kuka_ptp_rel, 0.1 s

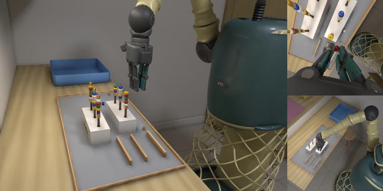R joints 156 3 26 113 -17 -47 121, 626 -21 212, 0 0 -100, -100 -7 0, 16. Torso joints 538. Camera 1023 678 499, -48 -79 -38, -87 50 6

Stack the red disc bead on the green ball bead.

PTP_REL {A1 -0.14, A2 2.90, A3 -0.34, A4 0.75, A5 -3.06, A6 -0.61, A7 -6.34}
GRIP(0.0)
